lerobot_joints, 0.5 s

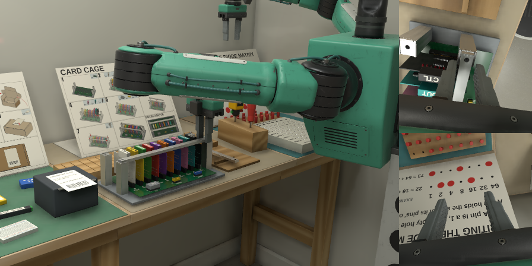R joints 122 41 -112 68 -68 100 -143, 683 -363 347, 0 0 -100, 21 98 0, 50. L joints 97 42 -99 125 -87 83 -20, 451 141 112, -1 -1 -100, -98 20 1, 24. Torso joints 567. Base. Camera -333 1298 549, 54 -79 -29, -82 -58 3
{"right_j1.pos": 122.4, "right_j2.pos": 40.6, "right_j3.pos": -111.6, "right_j4.pos": 68.1, "right_j5.pos": -68.0, "right_j6.pos": 99.6, "right_j7.pos": -143.2, "right_grip.pos": 46, "left_j1.pos": 97.4, "left_j2.pos": 42.2, "left_j3.pos": -99.3, "left_j4.pos": 124.6, "left_j5.pos": -87.2, "left_j6.pos": 82.8, "left_j7.pos": -19.7, "left_grip.pos": 22, "t1.pos": 566.9, "forward.pos": 0.0, "left.pos": 0.0, "turn_left.pos": 0.0}

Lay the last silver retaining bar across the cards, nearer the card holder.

{"right_j1.pos": 122.4, "right_j2.pos": 40.6, "right_j3.pos": -111.6, "right_j4.pos": 67.9, "right_j5.pos": -68.0, "right_j6.pos": 99.7, "right_j7.pos": -143.3, "right_grip.pos": 46, "left_j1.pos": 98.6, "left_j2.pos": 38.1, "left_j3.pos": -96.9, "left_j4.pos": 124.8, "left_j5.pos": -84.9, "left_j6.pos": 84.2, "left_j7.pos": -35.0, "left_grip.pos": 25, "t1.pos": 566.1, "forward.pos": -0.1, "left.pos": 0.0, "turn_left.pos": 0.0}
